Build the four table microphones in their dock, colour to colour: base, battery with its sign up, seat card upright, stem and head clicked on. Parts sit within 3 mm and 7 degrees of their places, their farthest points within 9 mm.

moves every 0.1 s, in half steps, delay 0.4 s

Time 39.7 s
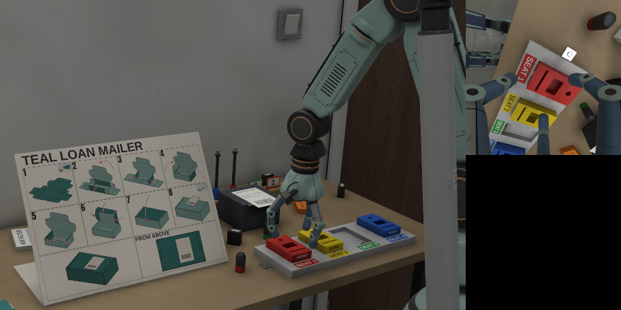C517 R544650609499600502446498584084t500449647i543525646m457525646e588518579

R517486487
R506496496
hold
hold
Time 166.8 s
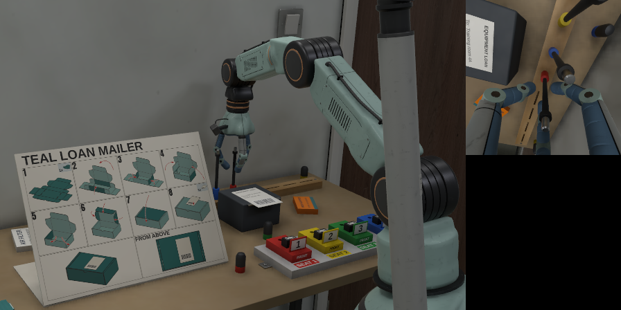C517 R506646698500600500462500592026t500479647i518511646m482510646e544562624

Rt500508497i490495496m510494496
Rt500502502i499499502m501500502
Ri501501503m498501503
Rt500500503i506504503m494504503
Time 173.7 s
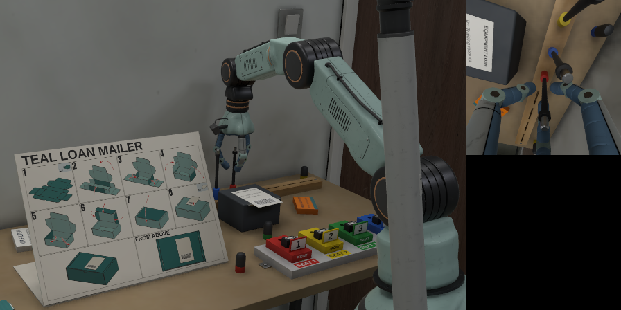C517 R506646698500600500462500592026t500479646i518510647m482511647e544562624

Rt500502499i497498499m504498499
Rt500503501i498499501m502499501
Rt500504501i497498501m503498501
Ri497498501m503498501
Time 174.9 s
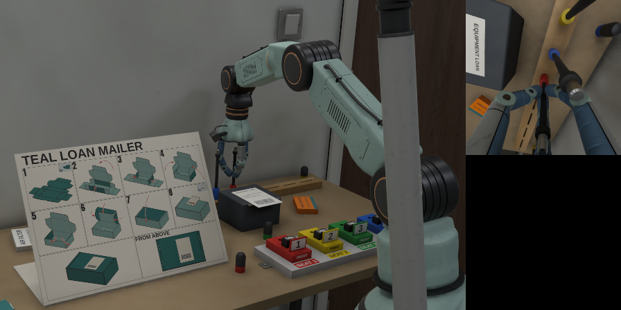C517 R506649698500600500462500592006t500490648i510506648m490505648e544563624

Ri487493493
R500498500
R500488500
R500472500i488494493m513494493
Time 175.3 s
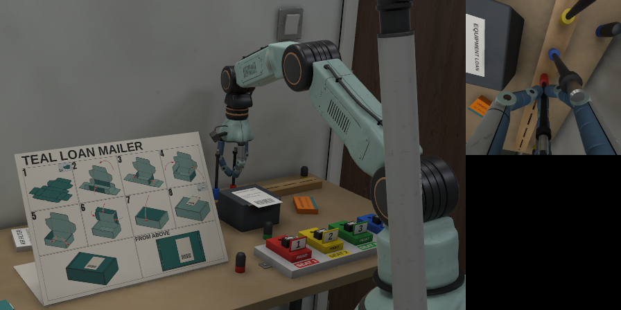C517 R506649698500600500462500592004t500491647i509505647m491505647e544563624

R503452499
R508438494
R520430483
R531430470
R534438454
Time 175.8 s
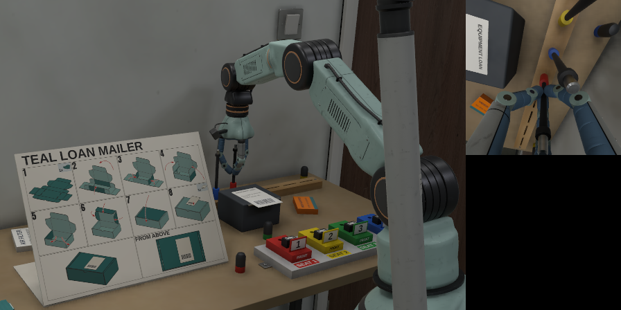C517 R506646698500600500462500592003t500491646i509505647m491504647e544562624

R533450439
R533462420
R533472408
R530482402
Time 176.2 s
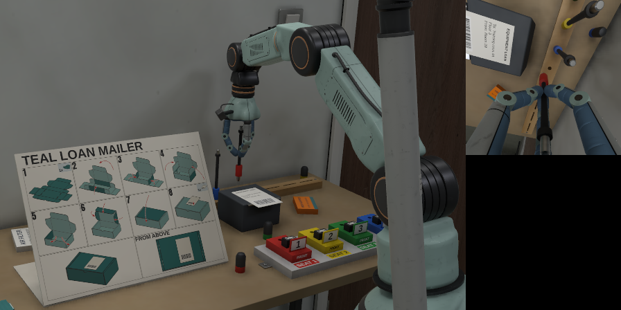C517 R510632695500600500462500592003t500491646i509505647m491505647e548552618

R531492401
R529500400
R529504400499500497500t500508496i487495493
R529506400
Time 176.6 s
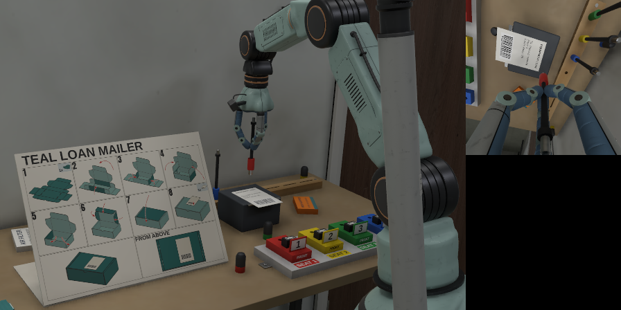C517 R519623675500600500462499592003t500491646i509505647m491505647e555531599

R528510402
R529516400
R527520404
R524528409
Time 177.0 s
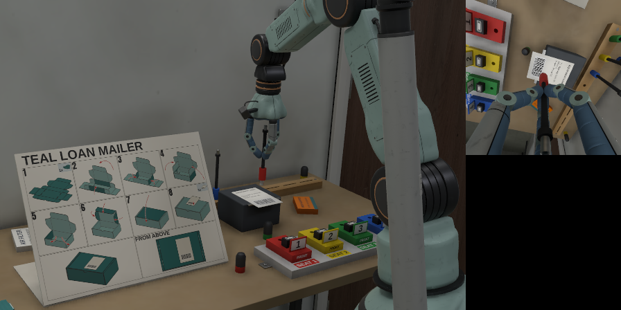C517 R525623654501600501462499592003t500491646i509505647m491505647e561521583

R521534423
R516538444
R509542465
R505540485
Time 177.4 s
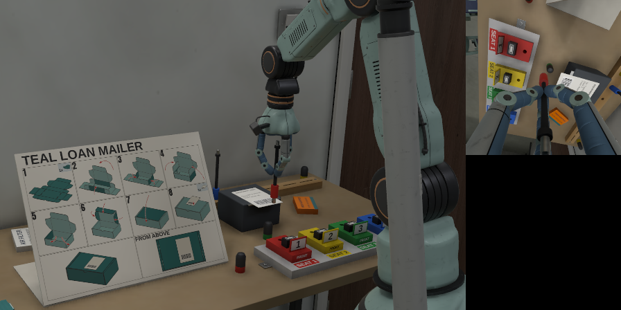C517 R531627632501600501462500592003t500491646i509505647m491505647e568515569

R501532496
R500518500
hold
hold
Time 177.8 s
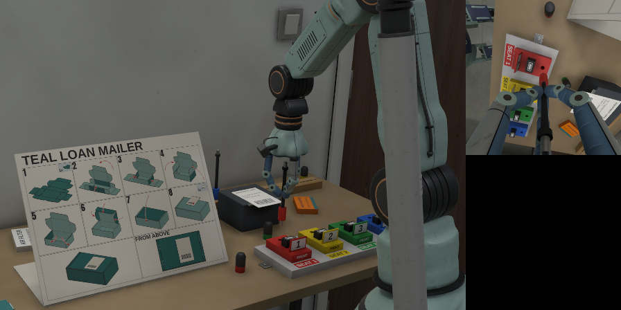C517 R534636621501600500462500592003t500491646i509505647m491505647e568515568

hold
R500502500502500501500
R498506499504500501500
R499508497
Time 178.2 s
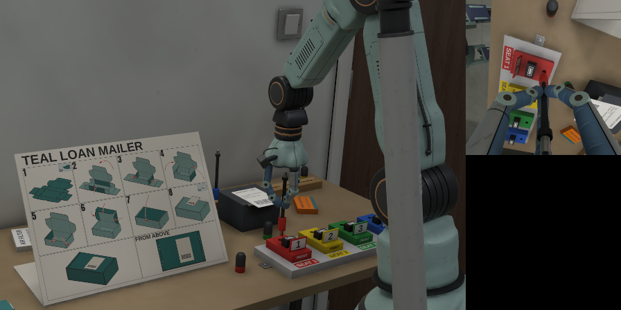C517 R534639621501600500462500593003t500491646i509505647m491505647e567516569

R499510497501500503500
R500512500
R500512500
R500510500
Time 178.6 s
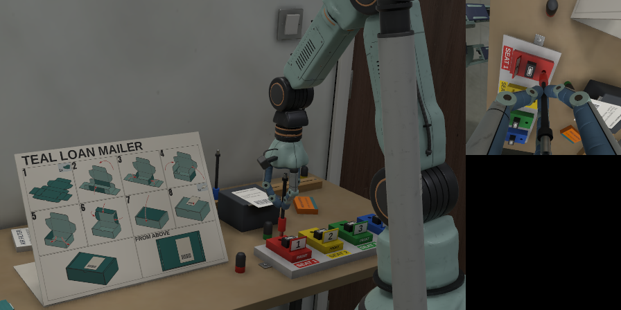C517 R534640621500600502462499593003t500491646i509505647m491505647e567516569

R500508500
hold
R500502500
hold
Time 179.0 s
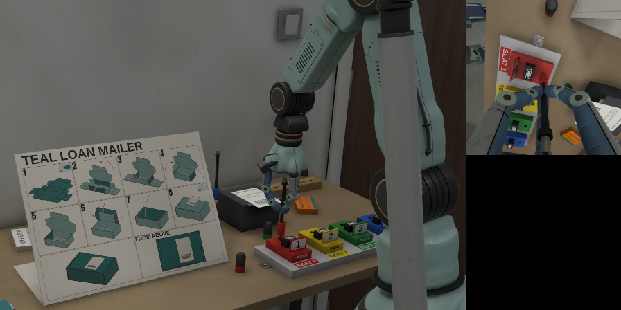C517 R534643621499600502462498593003t500491646i509505647m491505647e566516571

hold
R500506500
R500514500t500506497i490496495m510495494
R500520500t500502499i497499498m504498498
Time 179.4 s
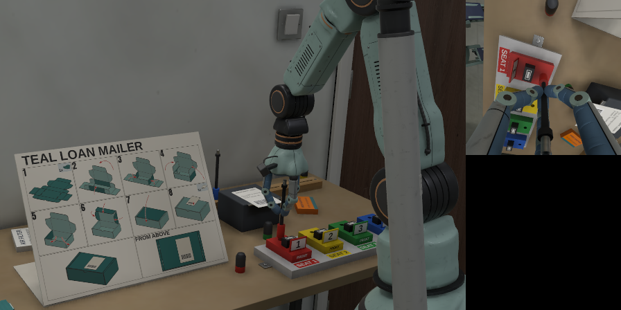C517 R534644621499600502462498593003t500491646i509505647m491505647e565516571

R500522500t500499500i501501500m499501500
R501528498498500499500t500497500i503502500m497502500
R500530500t500497500
R499526502497500501500
R500520500497500501500
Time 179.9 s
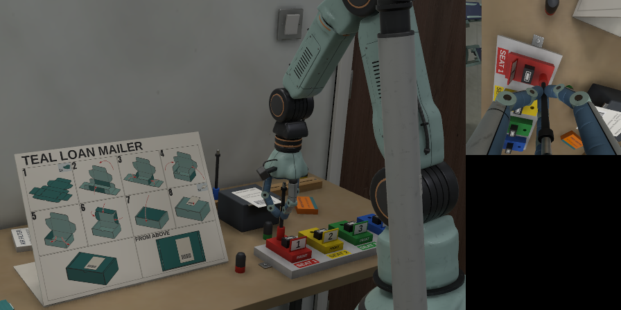C517 R534646621499600502462498593004t500491646i509506647m491505647e564517574

R501522498
R500528500i500499500
R500534500
R500538500
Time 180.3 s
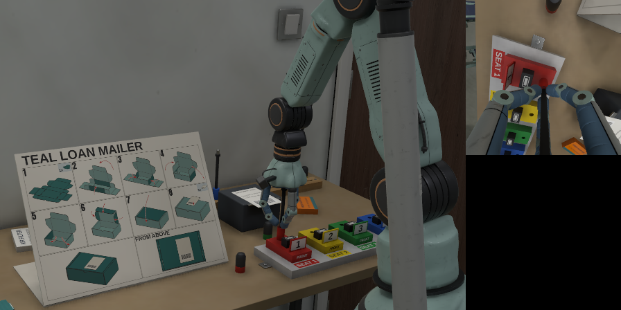C517 R534651621499600500462499593010t500488646i512507647m488506647e561519577

R501538498
hold
hold
R501528498t500491500i506504500m494504500
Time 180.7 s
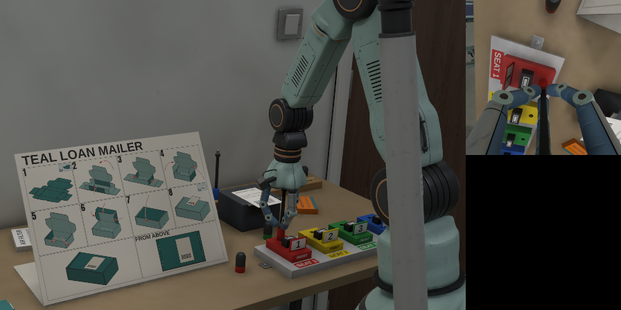C517 R534652621499600501462498593010t500488646i512506647m488507647e561519577

R501516498
R500500500
R500482500t500498500
R500450500
R500418500m499500500
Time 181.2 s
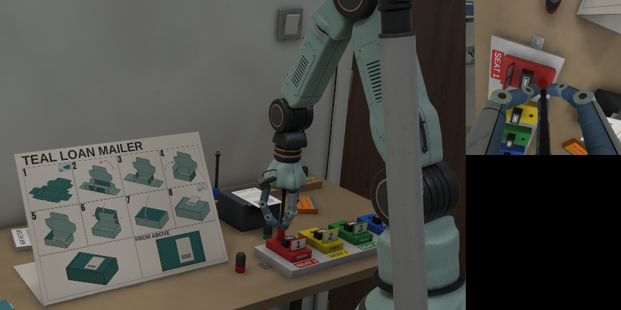C517 R534651621499600501462499593021t500481647i515509647m485509647e561519577

R502402501
R499398502
R499412504
R496428507498498499500
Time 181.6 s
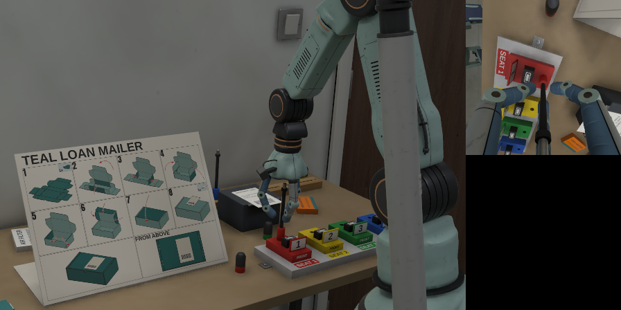C517 R534641621499600500462500592026t500479647i518510647m482510647e566516570

R486448518498492499500
R472462535500486500500
R457472555500474500500
R442478574500460500500
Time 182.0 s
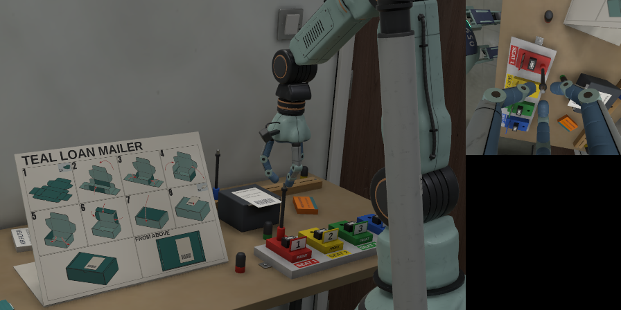C517 R534622621499600500461500592026t500479647i518510647m482510647e574513560

R433488581500450500500
R430492584500448500500
R432496585502448501500
R432500585502446501500
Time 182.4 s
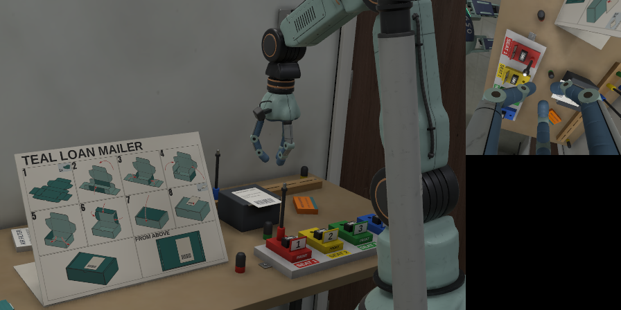C517 R525614633499600499444500583026t500479647i518510647m482510647e568515568

R432502585502448501500
R431506587502448501500
R431508587502446501500
R432512585501448503500
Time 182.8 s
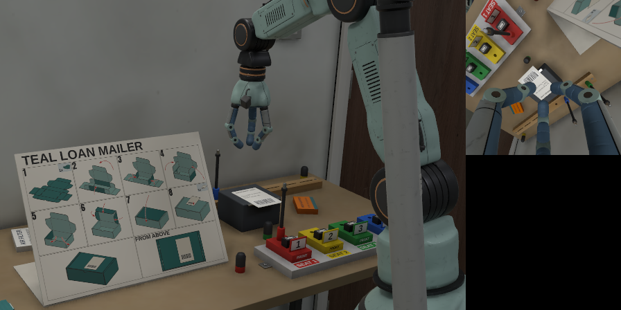C517 R510613651500600499416500554026t500479647i518510647m482510647e556523585

R435518582501452503500
R441524575502458501500
R455532555502470501500
R469536536502484501500
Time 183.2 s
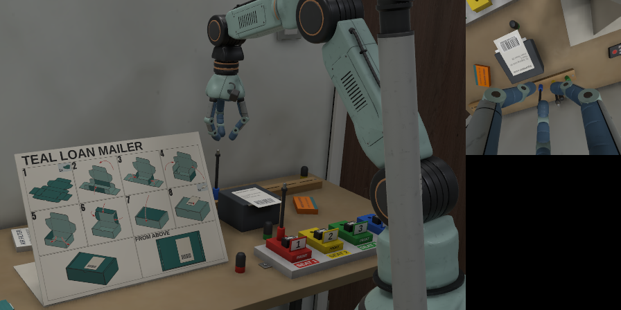C517 R495615670500600499401500517026t500479647i518510647m482510647e545538601

R486534518501494503500
R496532507
R499520502
hold
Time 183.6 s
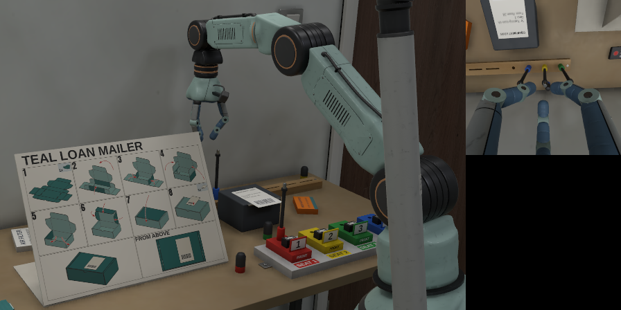C517 R485621682501600499400501493026t500479647i518510647m482510647e537555614

hold
hold
R501504498
R501512498
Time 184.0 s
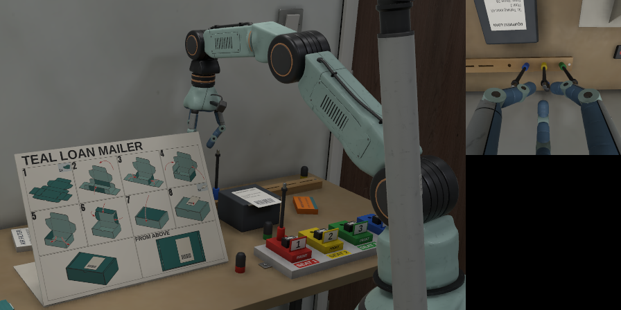C517 R484626683500600500400500492026t500479647i518510647m482510647e536557614

R501522498501500498500
R500532500
R500542500
R500554500
R500560500
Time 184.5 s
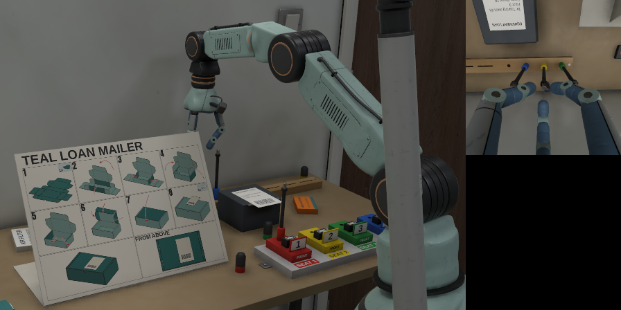C517 R484627683500600500400500493026t500479647i518510647m482510647e536557614

R500562500
R500550500
R501540498i499499500m501499500
R500526500t500504499i495497498m506497498
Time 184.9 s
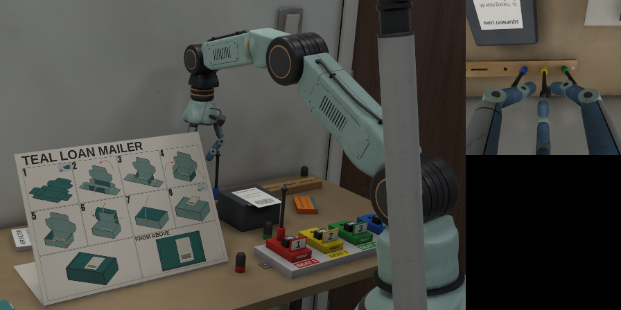C517 R484636683500600500400500493026t500479647i518510647m482510647e535558615

R500514500t500501500i499500500m501500500
Rt500503499i496498498m504498498
Rt500500501i501501501m499501501
Rt500504501i497498501m503498501
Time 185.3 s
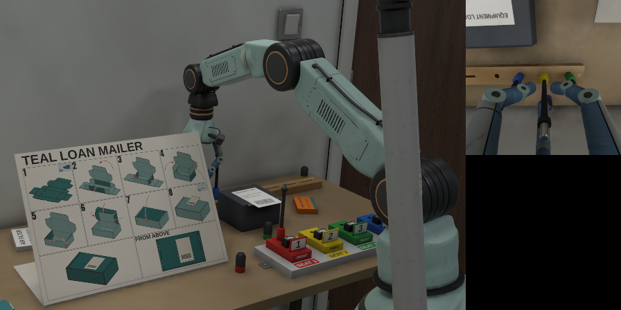C517 R484648683501600500400501493025t500479647i517510647m482510647e534562616

hold
Rt500506500i496498500m504497500
Rt500506500i495497500m505497500
Rt500506500i495497500m505497500
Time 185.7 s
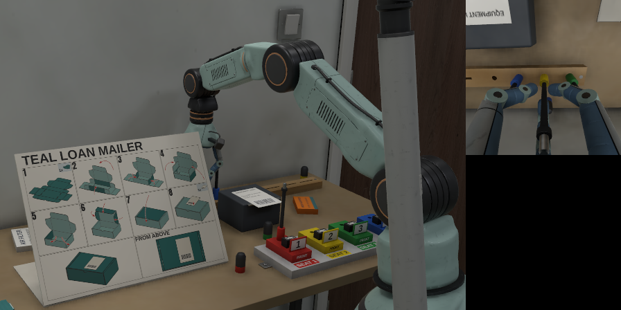C517 R484649683500600500400500493019t500482647i515509646m485509647e534562616

Rt500506500i495497500m505497500
Ri499500499m501500499
Rt500504497i495497496m506497496
Rt500506496i490494494m510494494
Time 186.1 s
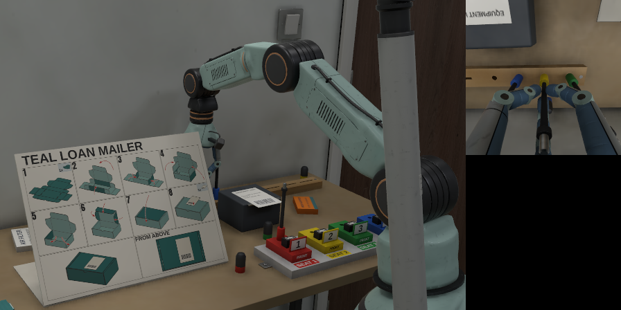C517 R484649683500600500400500493007t500489647i510506647m490506647e534562616

Rt500508494i487492492m513492492
R500498500t500508495i488493493m512493493
R500488500m512494493
R500474500t500508496
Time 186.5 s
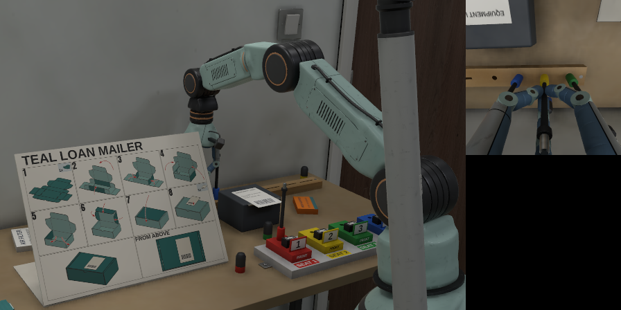C517 R484649683500600500400500493004t500491647i509505647m491505647e534562616

R503454497
R509440492
R523430482
R539428471
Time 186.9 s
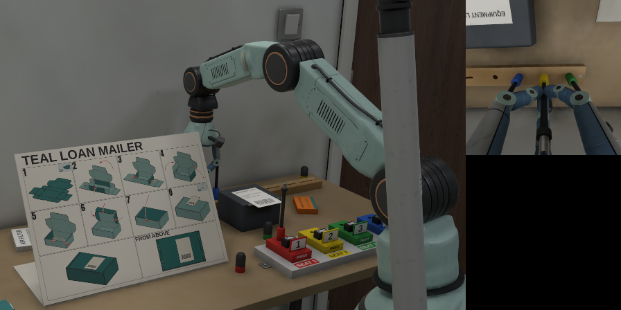C517 R484646683500600500400500493003t500491646i509505646m491505647e534561616

R556434459
R569446451
R576462447i488495493
R581476445
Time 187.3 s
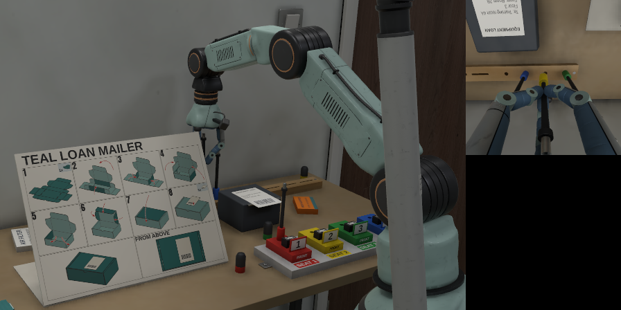C517 R489632679500600500400500493003t500491646i509505646m491505647e539550611

R586486442
R587494440499500502500
R585502440
R585506442
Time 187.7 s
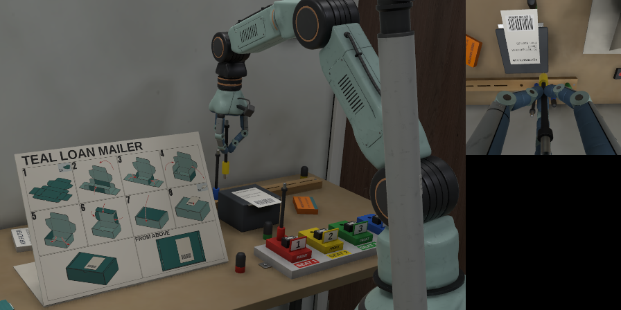C517 R505623668500600501400500493003t500491646i509505646m491505647e549533598

R586510442
R585512442
R585516440
R583520441
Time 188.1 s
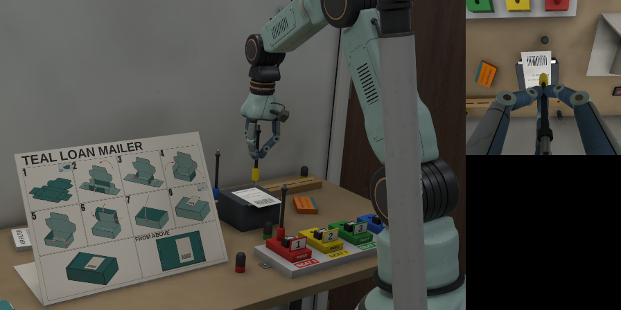C517 R524623655498600501400498493003t500491646i509505646m491505647e560522585

R576526447
R566532452
R547536467498500499500
R527540482
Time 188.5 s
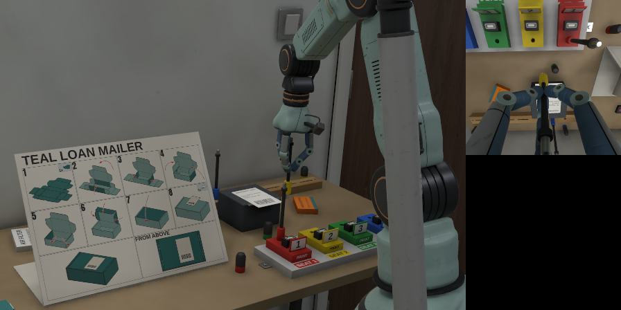C517 R543627642498600501400498493003t500491646i509505646m491505647e568516574

R513538492
R503532497
R500518500
hold
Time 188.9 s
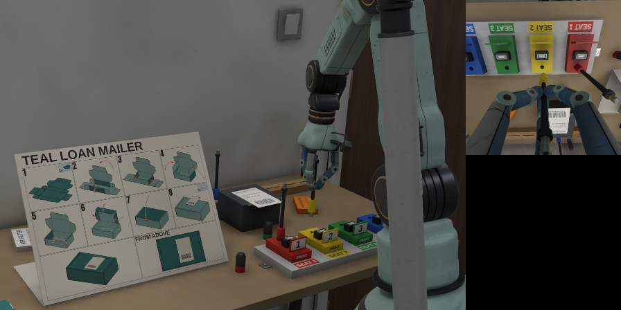C517 R554635634498600500400498493003t500491646i509505646m491505647e570515571

R500500500
hold
hold
R500502500501500503500i488495494m513495493
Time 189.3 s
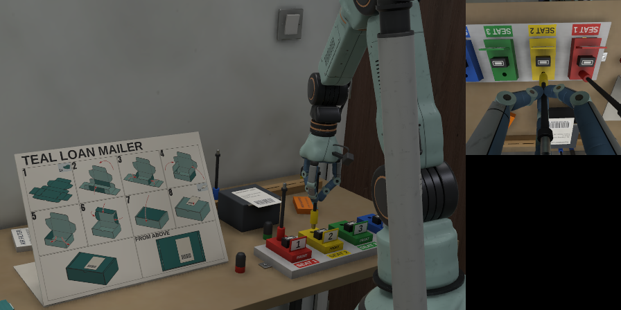C517 R554640634499600500400499493003t500491646i509505646m491505647e569516574

R501506503
R501508503501500503500
R500508500501500503500
R501508498
R500510500
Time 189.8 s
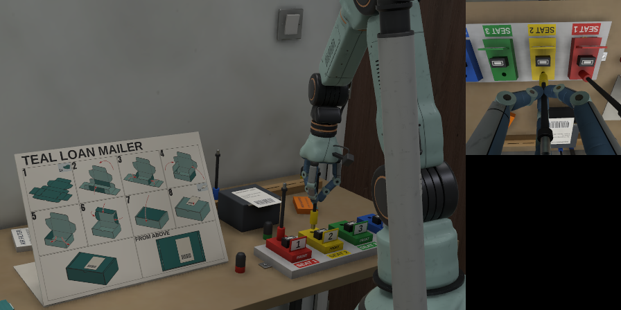C517 R554640634498600501400498493003t500492646i509505647m491505647e569516574

R499510502
R500508500
hold
hold
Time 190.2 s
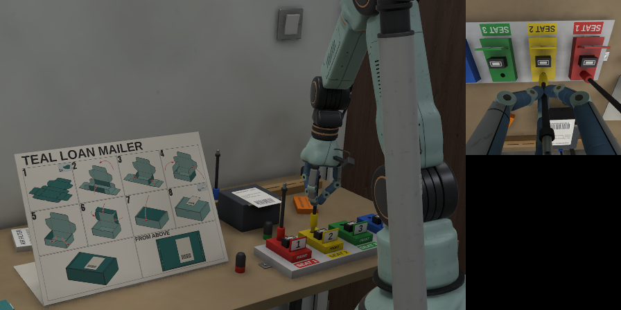C517 R554642634497600501400497493003t500492646i509505647m491505647e568517576

hold
R500508500
R498516499t500505498i490496495m510496495
R497520501t500502499i497499498m503498498
R499520502t500499500i501501500m499501500
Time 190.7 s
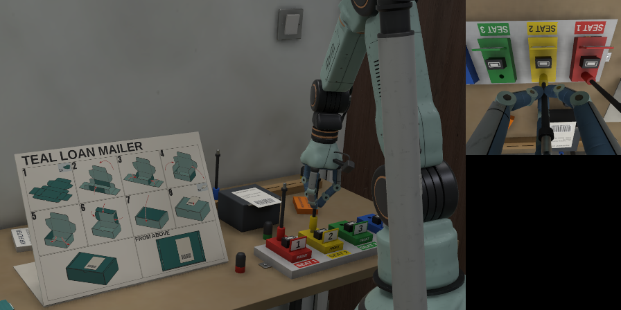C517 R554643634497600501400497493003t500492646i509505647m491505647e568517576

R501526498499500497500t500497500i502501500m498501500
R500530500
R500526500499500497500
R500522500
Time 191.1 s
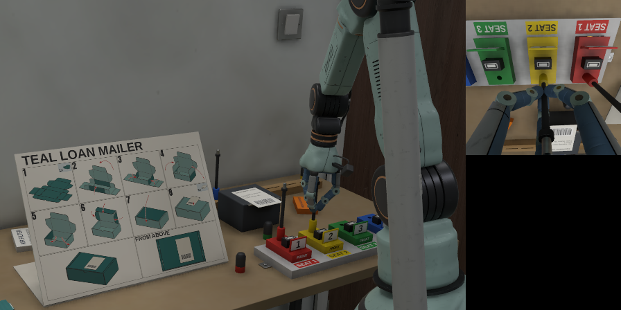C517 R554646634497600501400497493004t500491646i509505646m491505647e567518579

R501520498
R500526500
R501530498
R501536498
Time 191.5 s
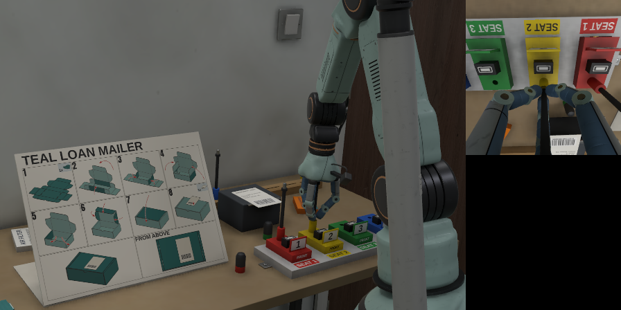C517 R554651634498600500400498493009t500489646i511506646m489506647e565519583

hold
hold
R501526496t500494500i505503500m495503500
R501514496t500491500i509505500m493504500
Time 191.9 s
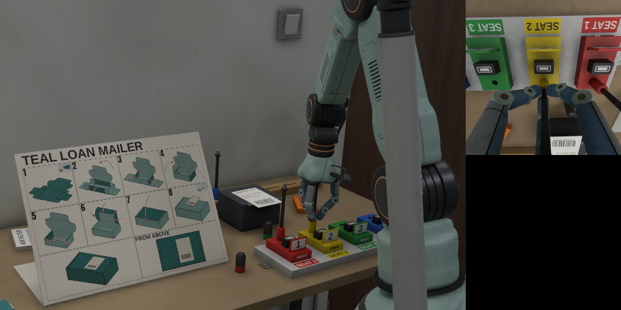C517 R554652635498600501400498493009t500488646i511506646m489506647e565520584

R501500498i507504500
R500484500i503502500
R500454500
R500426500m499501500
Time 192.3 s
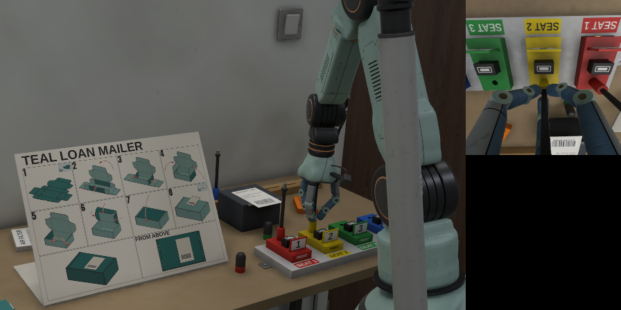C517 R554651634499600501400499493018t500483646i515508646m486508646e565520583

R500410500
R500402500
R499410502
R497424503
